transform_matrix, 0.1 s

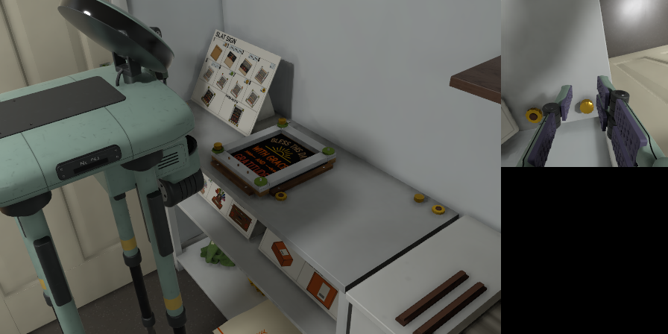R 461 585 82, 0 -1 -100, -97 24 0, 32. Base. Camera -187 -972 848, 46 70 -55, 81 -58 -5
matrix: -0.236 -0.972 0.001 0.461 -0.972 0.236 -0.010 0.585 0.010 -0.003 -1.000 0.082; gripper: 0.032
base: 0.000 0.000 0.000

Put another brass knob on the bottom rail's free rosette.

matrix: -0.081 -0.997 0.000 0.467 -0.997 0.081 -0.001 0.625 0.001 0.000 -1.000 0.068
